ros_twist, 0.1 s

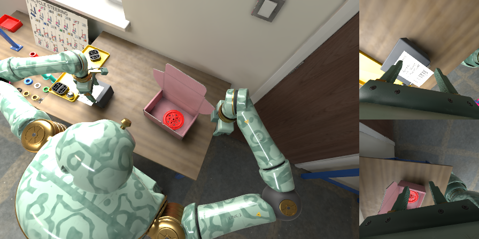R 497 -213 1008, -1 -1 -100, -88 -47 1, 50. L 370 350 895, 0 -1 -100, -82 -57 0, 82. Base. Camera 191 -155 1641, 36 12 -93, 53 -84 10

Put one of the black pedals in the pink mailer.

right_twist: {linear: {x: 0.000, y: 0.000, z: 0.000}, angular: {x: 0.00, y: 0.00, z: 0.00}}
right_gripper: {position: 0.050}
left_twist: {linear: {x: -0.066, y: 0.216, z: 0.001}, angular: {x: 0.01, y: 0.00, z: -0.41}}
left_gripper: {position: 0.081}
cmd_vel: {linear: {x: 0.000, y: 0.000}, angular: {z: 0.00}}
